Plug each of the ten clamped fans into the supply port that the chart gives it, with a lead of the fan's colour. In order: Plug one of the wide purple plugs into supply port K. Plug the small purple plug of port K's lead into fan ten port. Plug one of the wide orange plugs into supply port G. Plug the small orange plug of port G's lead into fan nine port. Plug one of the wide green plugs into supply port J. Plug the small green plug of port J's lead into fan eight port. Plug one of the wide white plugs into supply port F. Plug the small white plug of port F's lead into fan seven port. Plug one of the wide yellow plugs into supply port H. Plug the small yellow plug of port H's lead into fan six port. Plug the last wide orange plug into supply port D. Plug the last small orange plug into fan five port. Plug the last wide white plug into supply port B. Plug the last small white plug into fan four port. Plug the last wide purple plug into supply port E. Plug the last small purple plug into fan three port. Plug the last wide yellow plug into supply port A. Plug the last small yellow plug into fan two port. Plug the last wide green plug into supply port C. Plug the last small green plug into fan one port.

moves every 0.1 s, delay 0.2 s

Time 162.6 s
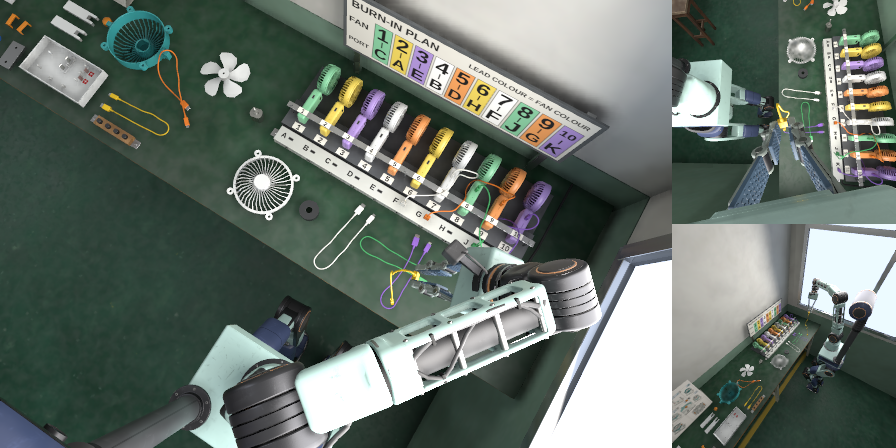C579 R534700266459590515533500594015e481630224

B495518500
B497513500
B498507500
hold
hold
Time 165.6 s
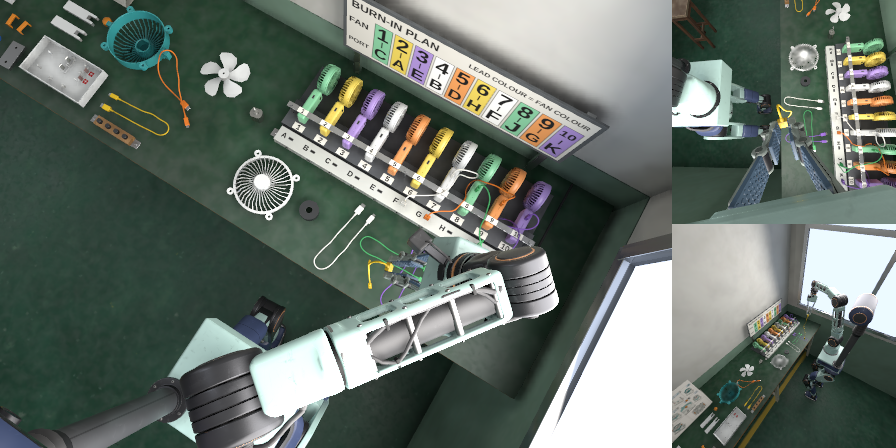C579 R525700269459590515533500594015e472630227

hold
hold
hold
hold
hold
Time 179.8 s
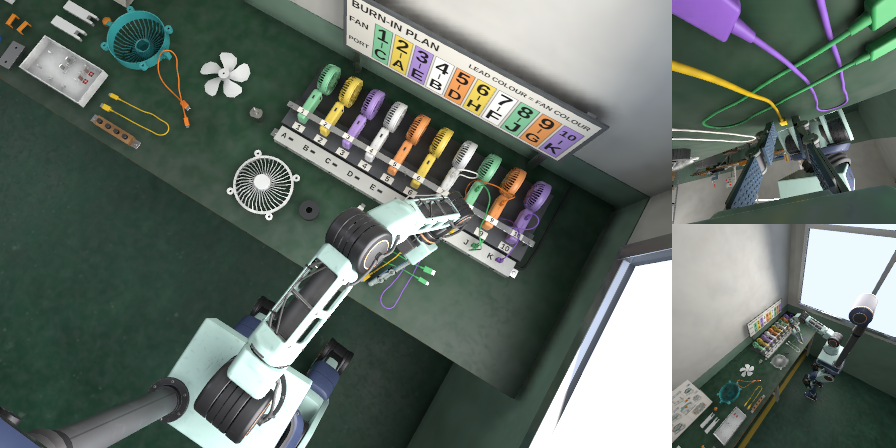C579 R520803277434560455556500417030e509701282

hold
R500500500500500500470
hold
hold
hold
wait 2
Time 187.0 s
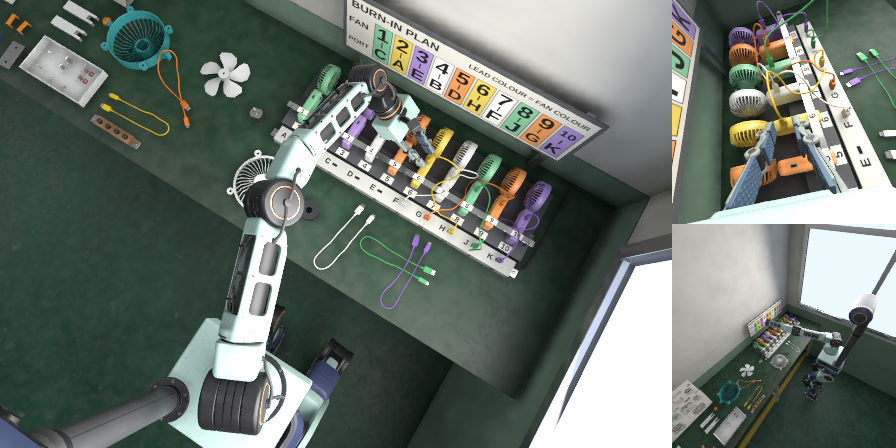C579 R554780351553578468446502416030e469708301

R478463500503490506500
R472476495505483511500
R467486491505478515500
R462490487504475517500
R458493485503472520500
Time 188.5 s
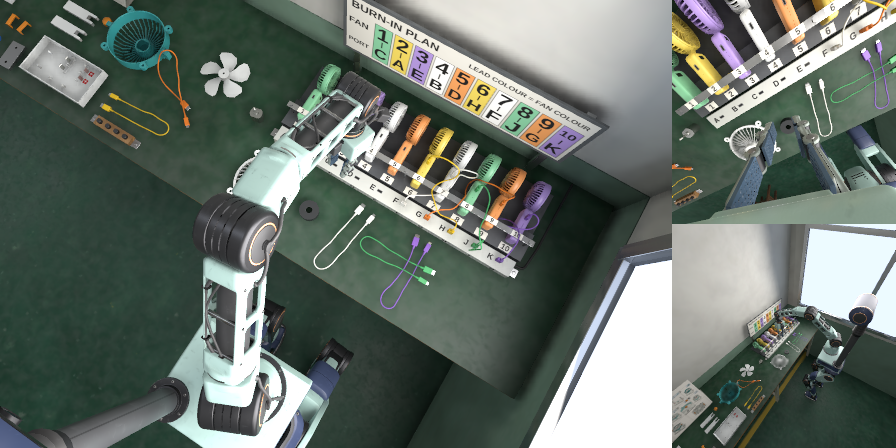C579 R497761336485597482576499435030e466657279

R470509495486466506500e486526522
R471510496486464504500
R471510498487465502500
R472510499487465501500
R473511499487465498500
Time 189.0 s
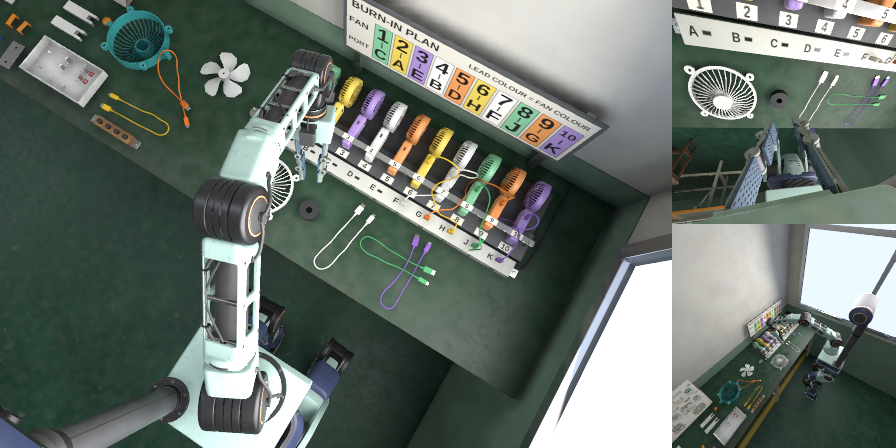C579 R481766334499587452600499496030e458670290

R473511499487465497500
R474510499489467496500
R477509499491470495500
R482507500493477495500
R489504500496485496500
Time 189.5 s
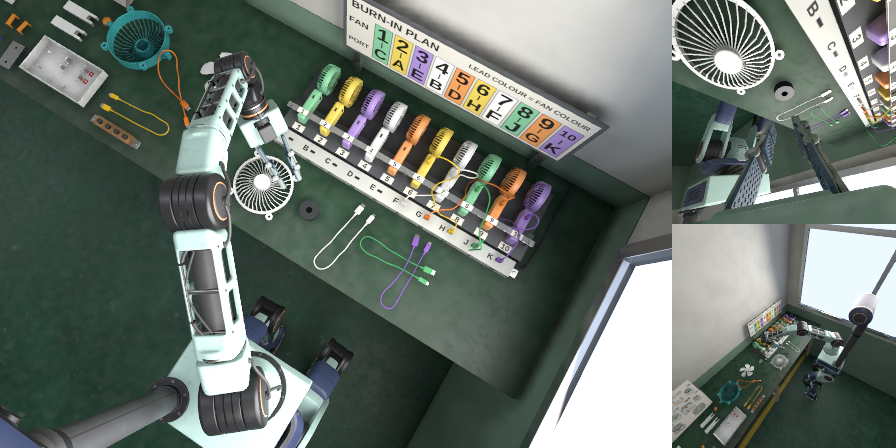C579 R467771333538574445583500556030e440679293

R495502500498492498500
hold
hold
hold
hold
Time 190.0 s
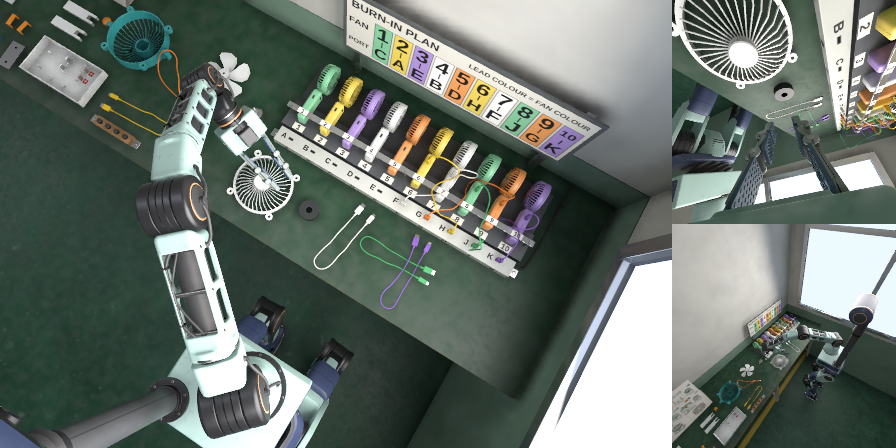C579 R464772333548570448574500568030e435680293

hold
B500502500
B501505500
B501509500
B502512500
B502515500
B502518500
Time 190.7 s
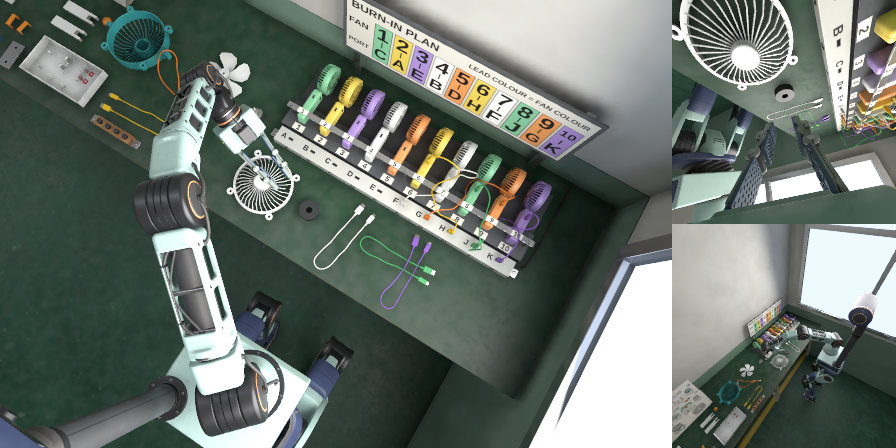C579 R462772335548571448574500567030e432680295

B503521500
B503524500
B503527500
B503528500
B504531500
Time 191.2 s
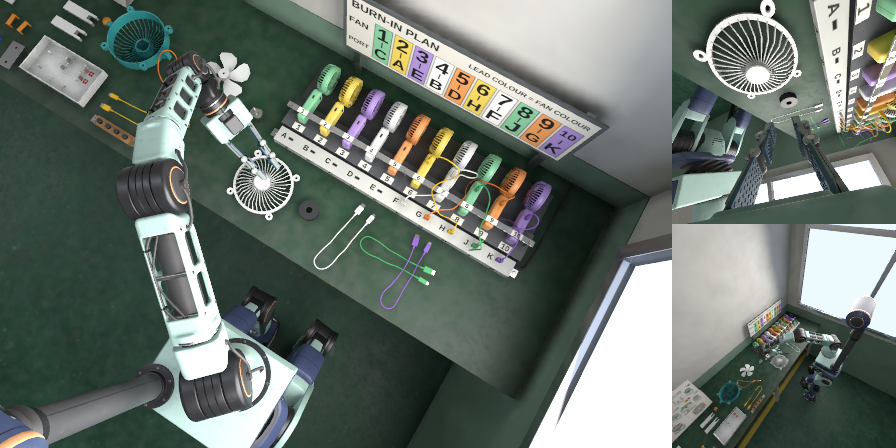C579 R453772342548571448574500567030e423680303

B505533500
B505535501
B504535501
B504537500
B505538500
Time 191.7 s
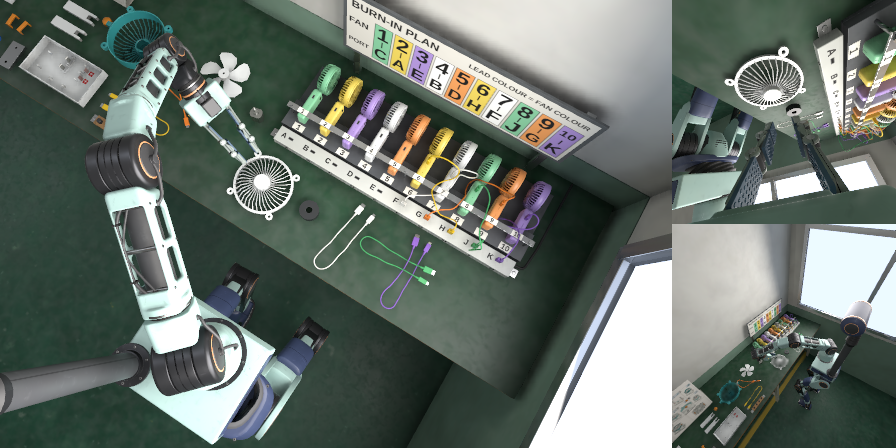C579 R439772353548571448574500568030e409680314

B505539500
B505539500
B505540500
B505539500
B505539500
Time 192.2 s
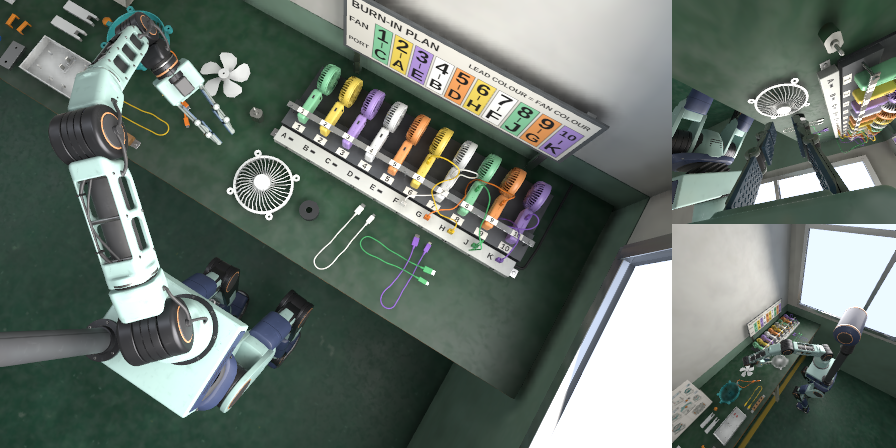C579 R423772366548571448574500568030e392680328

B505538500
B505538500
B505536501
B504535501
B504533500
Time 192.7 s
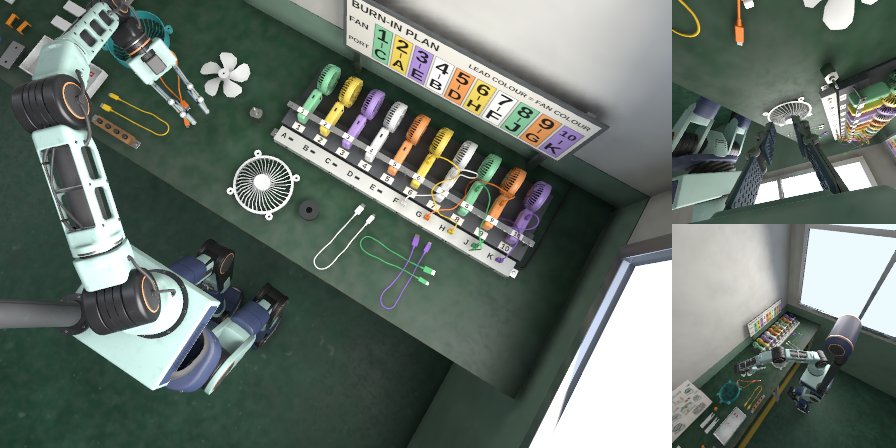C579 R406772380548571448574500568030e376680341

B504532500
B504530500
B504527500
B503525500
B503522500
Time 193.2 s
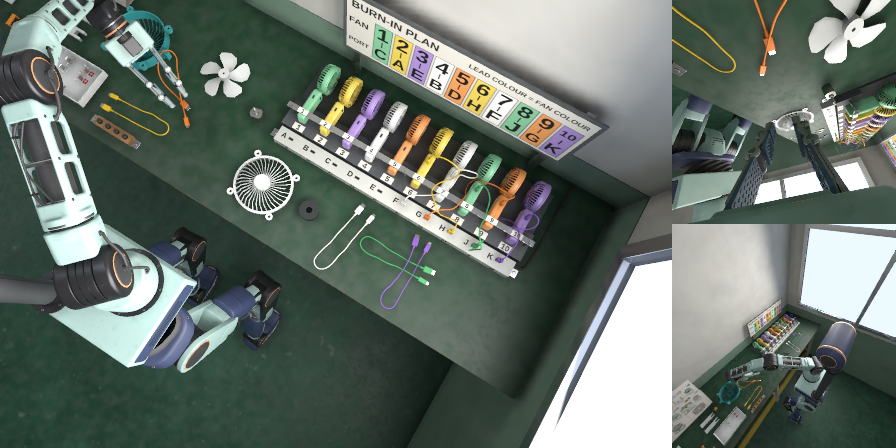C579 R393772391548570448574500568030e363680352

B502519500
B502516500
B502514500
B502511500
B501508500
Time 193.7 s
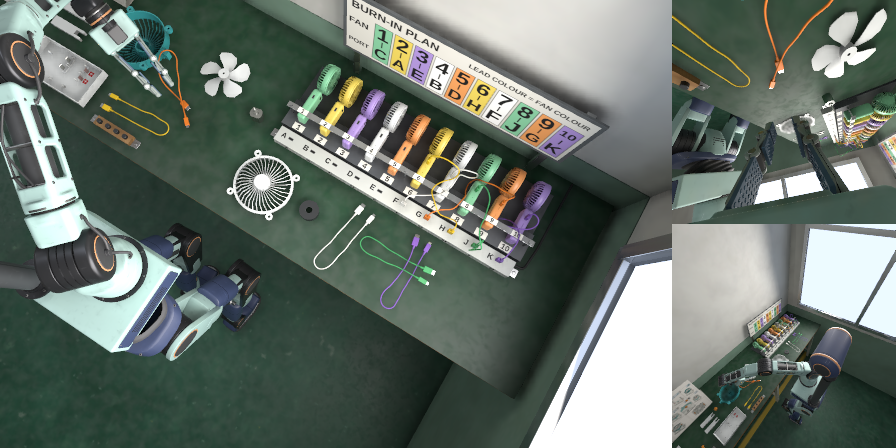C579 R384772398548571448574500568030e355680358

hold
hold
hold
hold
hold
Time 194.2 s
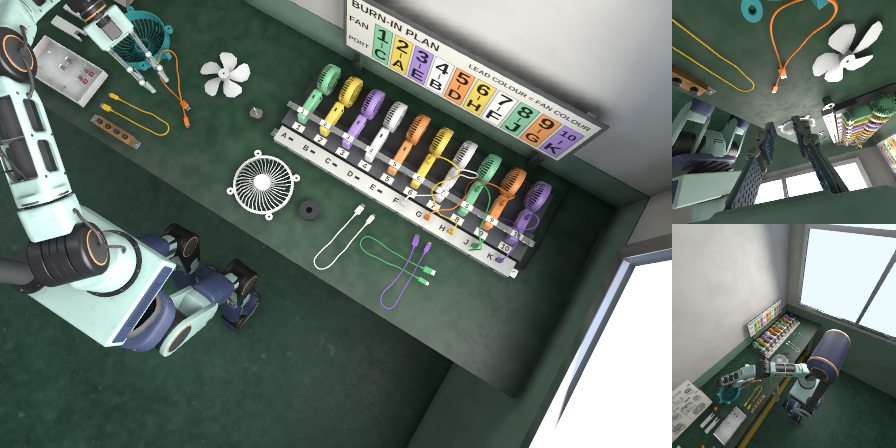C579 R382772400548571448574500568030e353680359

R504514492501510501500
R509527484503520502500
R513535481504525503500
R511534481505526503500
R508527485504520502500
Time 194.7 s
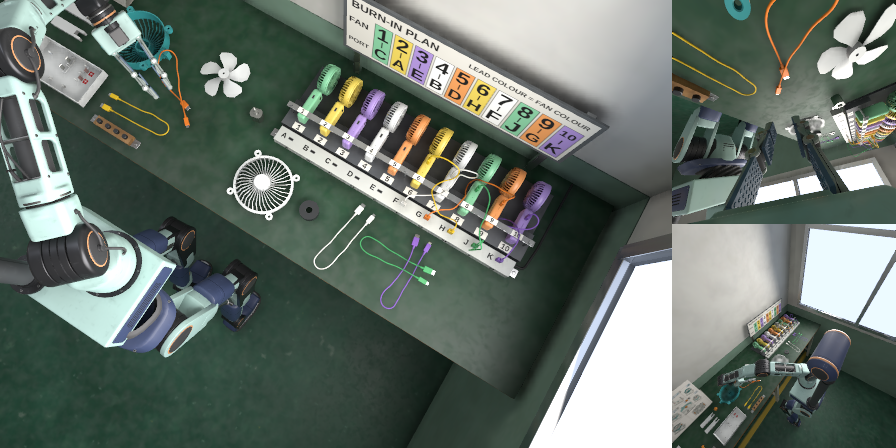C579 R385780395536573442585499553030e360682362

R505517491502513502500
R503509495501507501500
R502505497501504500500
hold
hold
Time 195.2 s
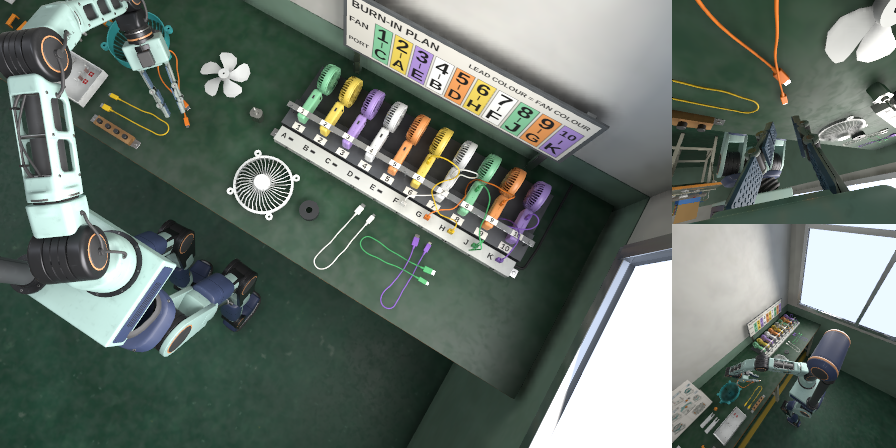C579 R388791389518576438596500527030e366684363

R500500500
hold
hold
R505514500504500501489
R509527500508501502500
R507528500506501502500
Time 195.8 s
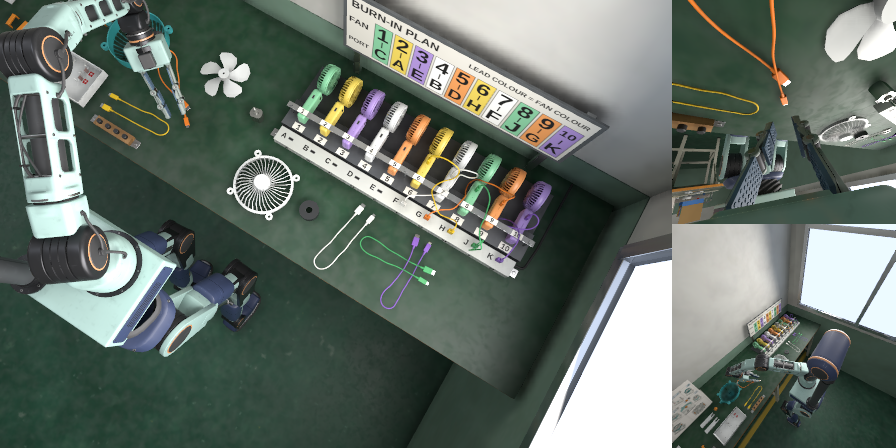C579 R389793389517578440596500527030e367684363

R502521501
R500513501
R500507500
R500502500
hold
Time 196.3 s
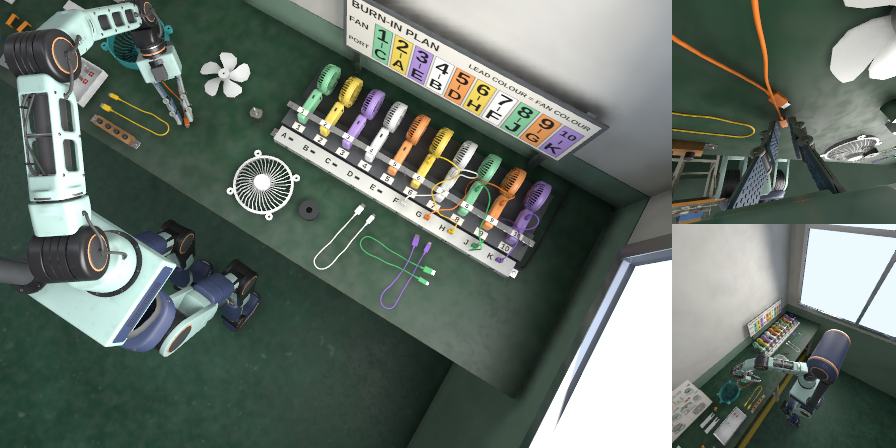C579 R391803389515581443597500526019e369687364

hold
hold
hold
R500500500500500500481
hold
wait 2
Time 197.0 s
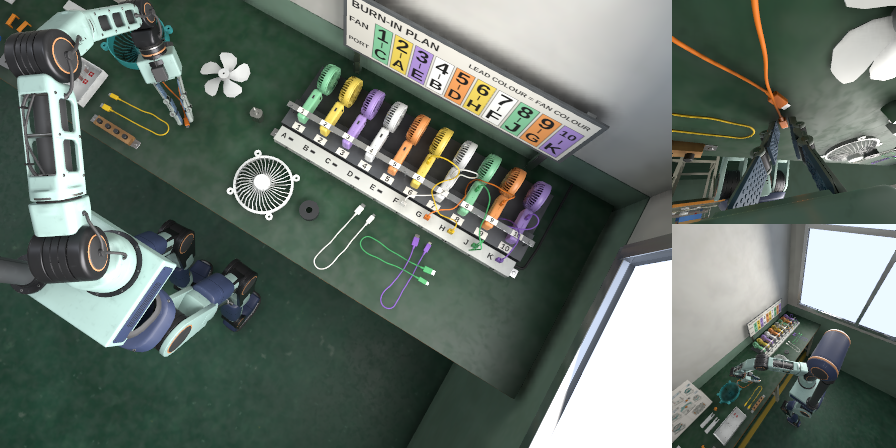C579 R390803389515581444597500526014e369687364

hold
hold
R505496502500496500500
R513488505500491500500
R520488509500486500500
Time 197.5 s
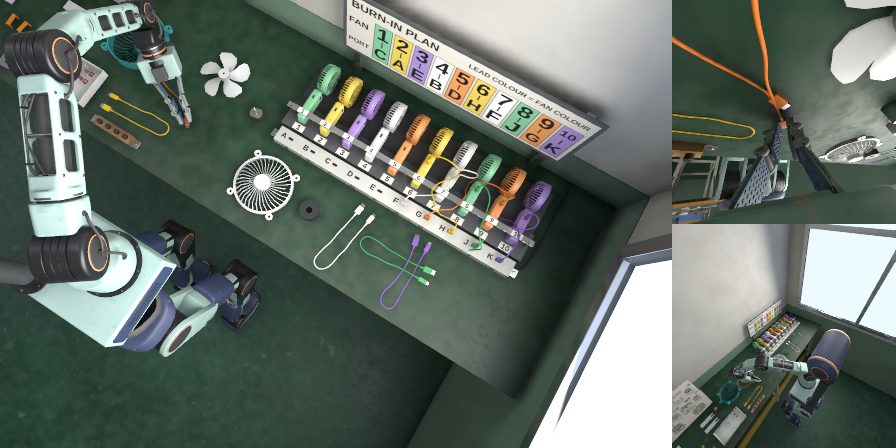C579 R391803389515581444596500526011e369686364

R525497510500483500500
R524506510500483500500
R518510508500487499500
R510509504501492499500
R504505502
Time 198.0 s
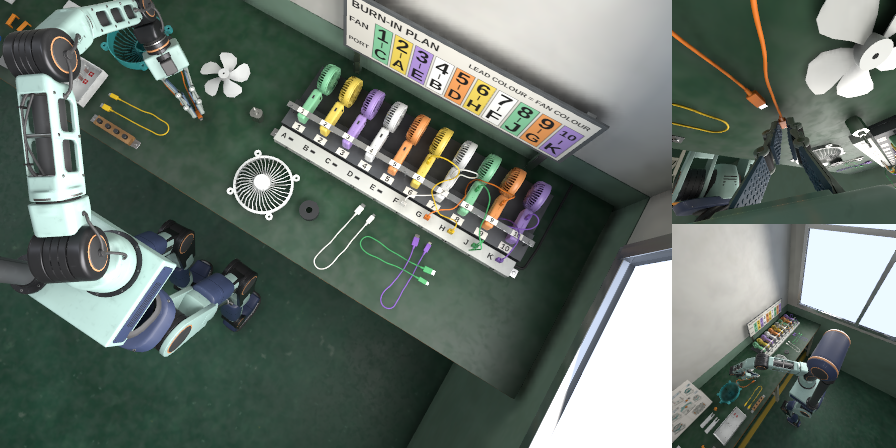C579 R402801394529581450586501551011e369686364

hold
hold
hold
R500499500499500500519
hold
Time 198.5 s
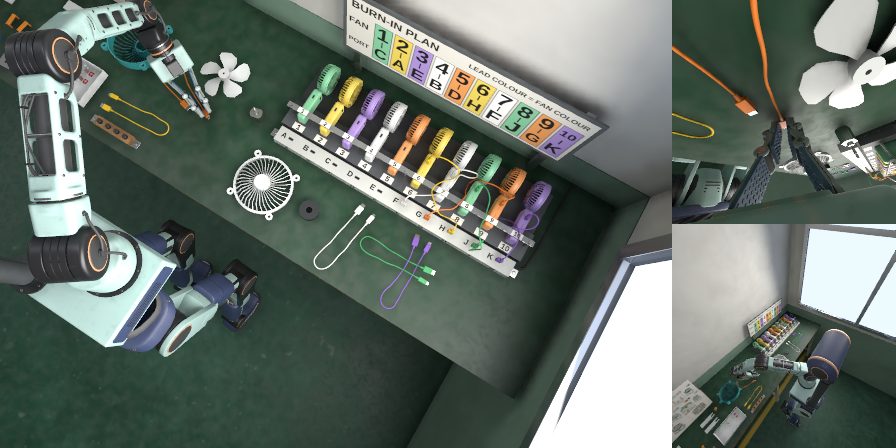C579 R403803395532582452584500555011e369686364

hold
hold
hold
hold
R499494500
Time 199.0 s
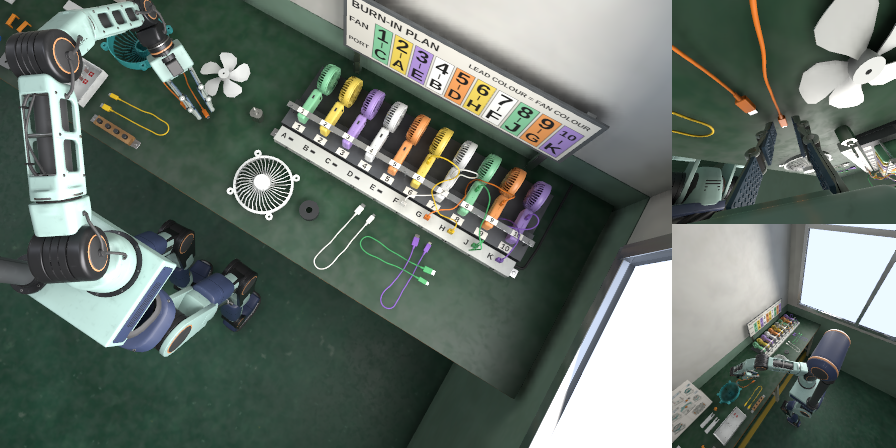C579 R403803395532581451584500555030e369687365

R497482501
R489476504498497498500
R475479509494494496500
R466486513491492494500
R466491513491492493500
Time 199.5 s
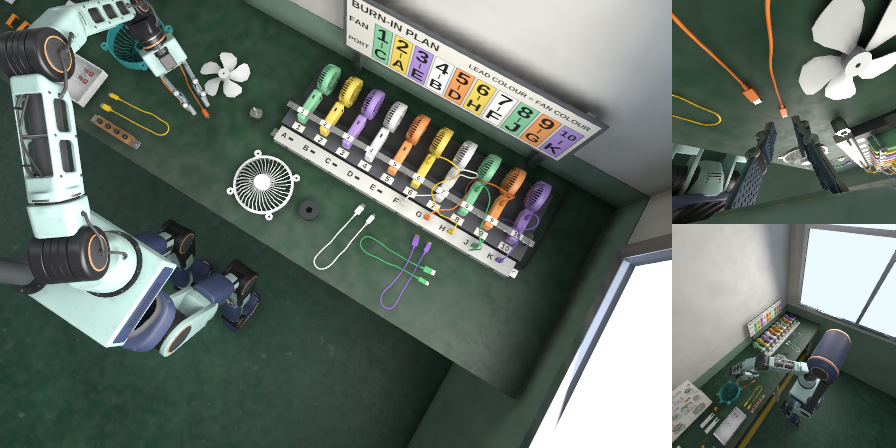C579 R398795397536579450581500558030e365685363

R473494510493493495500
R481496507496495497500
R490498503498497498500
R494499502498498498500
R497500501
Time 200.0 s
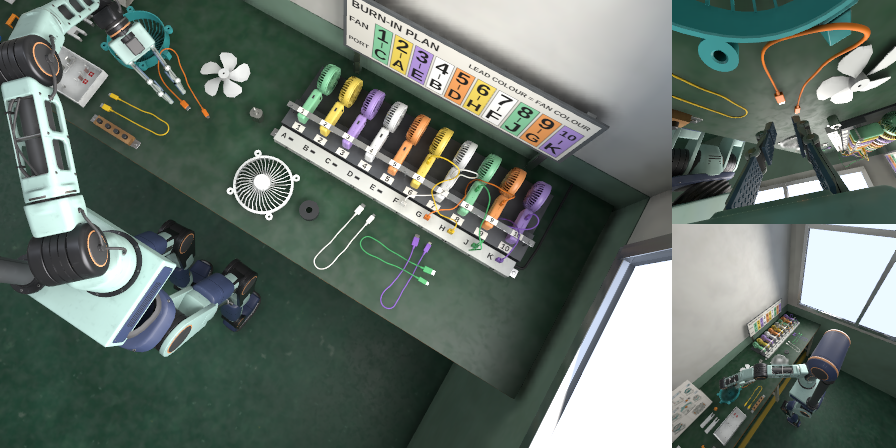C579 R386791401548570447574500567030e355694365

hold
hold
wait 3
R502515502501500501500
R505529504501499501500
R504529502
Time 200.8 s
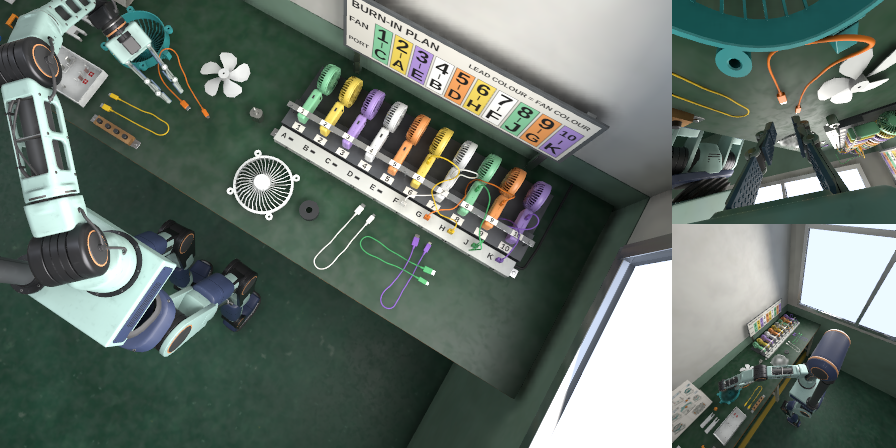C579 R385792402549569447574500568030e355697366

R501521501
R500513501
R501507501
R501503500
hold
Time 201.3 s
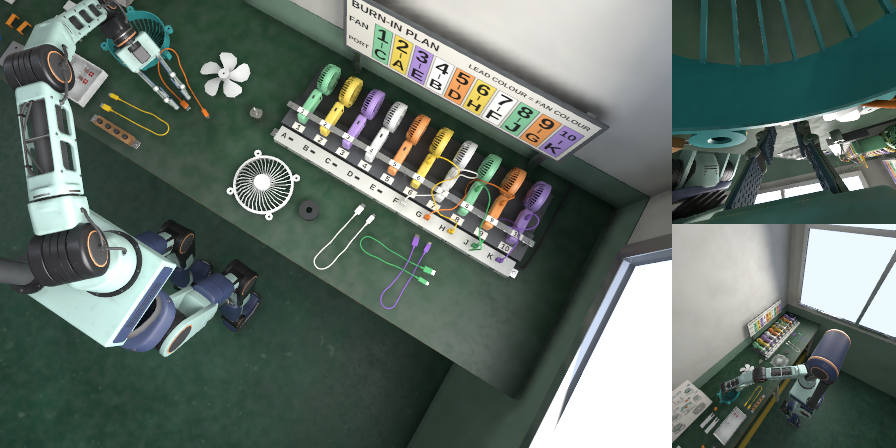C579 R386803403549569447573500568030e356705367

hold
hold
hold
R500500500500500500470
hold
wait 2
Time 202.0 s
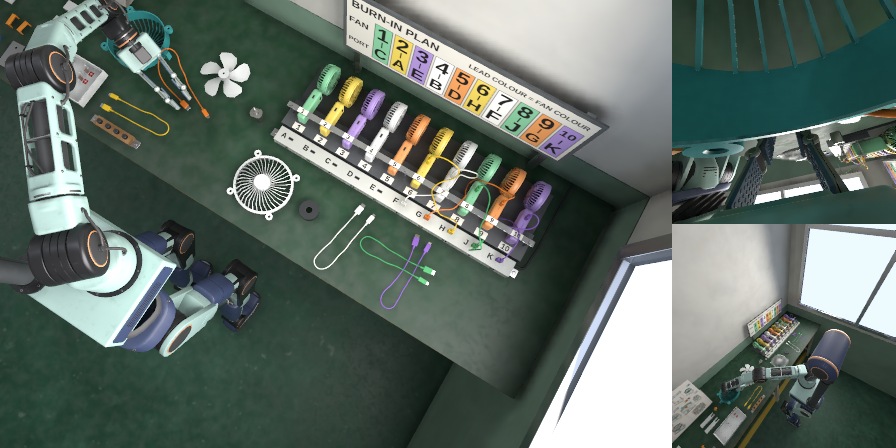C579 R386804403549570447573500568026e356705367

hold
hold
R500492500
R500477500
R500461500502505501500
